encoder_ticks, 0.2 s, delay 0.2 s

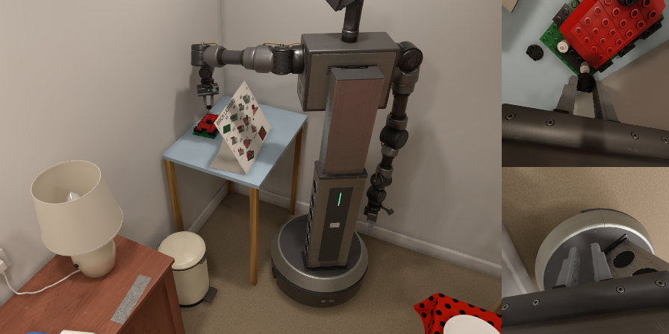R joints -3 7 -122 24 -2 -15 58, -71 -235 451, -16 0 -99, -89 43 15, 20. L joints 77 66 -102 75 -63 0 111, 468 593 900, 3 2 -100, -20 98 1, 24. Torso joints 848. Base. Camera -1472 482 2042, 77 -5 -63, -6 -100 0
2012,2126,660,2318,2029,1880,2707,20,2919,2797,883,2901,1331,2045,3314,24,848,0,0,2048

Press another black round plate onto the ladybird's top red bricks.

2015,2129,656,2327,2028,1876,2711,20,2942,2916,814,3031,1380,2041,2934,13,848,0,0,2048
